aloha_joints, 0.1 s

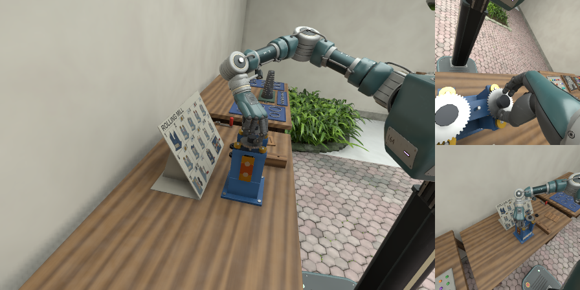R joints 110 37 -116 88 -35 80 82, 481 -81 1015, 0 1 -100, -71 70 1, 36, tips 14 21 125, 24 71 126, 6 73 125, -10 42 58, -22 41 52. Torso joints 684. Base. Camera 534 618 1362, 7 -87 -49, -99 -12 8
[1.925, 0.642, -2.022, 1.535, -0.614, 1.389, 1.436, 0.37, 0.014, 0.021, 0.125, 0.024, 0.071, 0.126, 0.006, 0.073, 0.125, -0.010, 0.042, 0.058, -0.022, 0.041, 0.052, 0.684, 0.000, 0.000, 0.000]

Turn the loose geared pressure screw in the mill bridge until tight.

[1.880, 0.502, -1.973, 1.419, -0.692, 1.674, 1.070, 0.38, 0.014, 0.020, 0.125, 0.024, 0.072, 0.126, 0.006, 0.073, 0.125, -0.010, 0.040, 0.064, -0.021, 0.040, 0.055, 0.684, 0.000, 0.000, 0.000]
